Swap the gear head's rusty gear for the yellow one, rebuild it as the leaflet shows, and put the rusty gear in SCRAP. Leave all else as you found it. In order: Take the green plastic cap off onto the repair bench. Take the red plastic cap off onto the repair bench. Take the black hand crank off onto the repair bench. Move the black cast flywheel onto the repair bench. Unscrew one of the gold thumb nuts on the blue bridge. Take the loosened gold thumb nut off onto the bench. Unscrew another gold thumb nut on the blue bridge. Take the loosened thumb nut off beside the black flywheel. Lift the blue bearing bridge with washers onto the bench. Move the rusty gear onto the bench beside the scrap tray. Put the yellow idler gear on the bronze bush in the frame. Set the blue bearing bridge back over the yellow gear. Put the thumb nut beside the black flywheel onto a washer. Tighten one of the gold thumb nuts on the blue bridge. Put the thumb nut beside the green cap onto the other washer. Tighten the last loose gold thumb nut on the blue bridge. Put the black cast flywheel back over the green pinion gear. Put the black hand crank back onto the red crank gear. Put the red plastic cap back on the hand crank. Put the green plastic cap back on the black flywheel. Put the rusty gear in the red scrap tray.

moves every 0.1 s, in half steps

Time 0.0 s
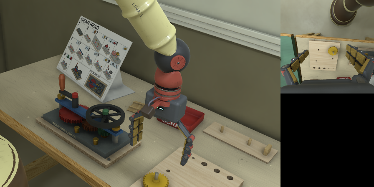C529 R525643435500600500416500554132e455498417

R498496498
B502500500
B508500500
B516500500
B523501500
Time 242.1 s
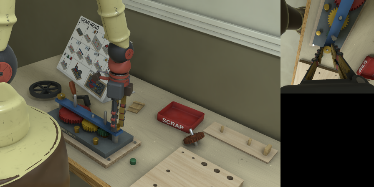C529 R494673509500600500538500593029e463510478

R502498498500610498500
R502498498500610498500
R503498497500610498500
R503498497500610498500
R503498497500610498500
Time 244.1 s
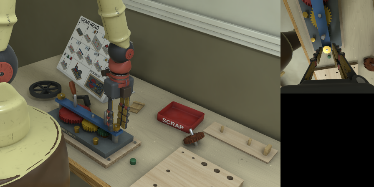C529 R494673510500600500575500566037e463510478

R499498496500382500500
R500498498500382500500
R500498498500382500500
R500496498500382502500
R500496498500382502500
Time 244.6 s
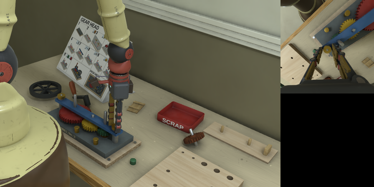C529 R494673510500600500463500593037e463510478

R500498498500380500500
R500498498500380500500
R500498498500382500500
R500496498500382502500
R500496498500382502500
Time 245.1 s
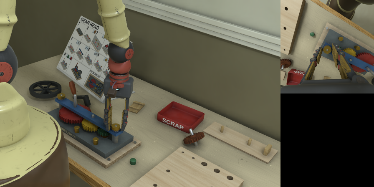C529 R494673510500600499400500506037e463510478

R502496498502382500500
R500498498502382500500
R498498498500382500500
R500498498500380500500
R500496500500380500500
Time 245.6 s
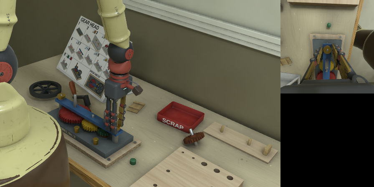C529 R494673509500600500451500413037e463510478

R500496498500382500500
R500496498500382500500
R500498498500382502500
R500498498500390502500
R500496498500432500500
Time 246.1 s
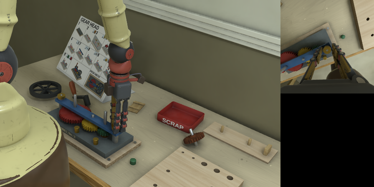C529 R494673510500600499551499414037e464510478

R500496498500476500500
hold
hold
R500498498502502500484
hold
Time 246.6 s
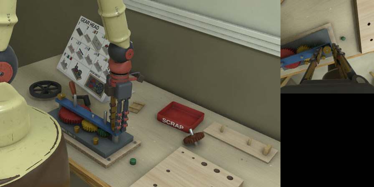C529 R494673510500600500555500416037e464510478

R497496497500502500500
R498496498500510500500
R500498498500548500500
R501498496500590498500
R501498496500608498500
